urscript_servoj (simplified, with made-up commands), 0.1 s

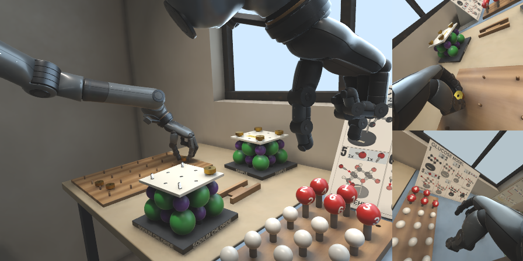R joints 47 111 -71 133 46 -48 86, 502 -400 244, 0 0 -100, 92 -40 0, 40, tips 17 8 124, 27 84 125, 6 44 75, -13 40 67. L joints 48 38 -48 52 86 -45 -38, 704 254 34, 0 -1 -100, -73 68 -1, 19, tips 16 -27 123, 25 -62 125, 6 -63 124, -13 -41 58. Torso joints 734. Base. Camera 174 -570 329, 57 80 -20, 80 -59 -8
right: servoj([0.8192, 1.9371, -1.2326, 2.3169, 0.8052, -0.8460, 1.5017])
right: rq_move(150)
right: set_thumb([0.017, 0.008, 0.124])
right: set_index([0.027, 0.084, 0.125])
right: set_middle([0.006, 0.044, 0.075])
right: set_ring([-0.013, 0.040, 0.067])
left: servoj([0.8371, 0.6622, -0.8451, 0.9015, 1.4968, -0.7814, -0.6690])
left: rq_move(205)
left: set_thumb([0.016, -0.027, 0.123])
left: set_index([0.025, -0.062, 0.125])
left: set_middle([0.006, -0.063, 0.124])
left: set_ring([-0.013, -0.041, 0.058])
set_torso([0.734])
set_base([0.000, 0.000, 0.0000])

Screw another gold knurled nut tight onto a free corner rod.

right: servoj([0.8188, 1.9399, -1.2330, 2.3191, 0.8042, -0.8445, 1.5030])
right: set_ring([-0.013, 0.041, 0.067])
left: servoj([0.8119, 0.7504, -0.8523, 1.0885, 1.4373, -0.7999, -0.5237])
left: rq_move(244)
left: set_thumb([0.017, -0.036, 0.121])
left: set_index([0.025, -0.057, 0.124])
left: set_middle([0.006, -0.059, 0.123])
left: set_ring([-0.013, -0.042, 0.057])
set_base([0.000, 0.000, 0.0004])
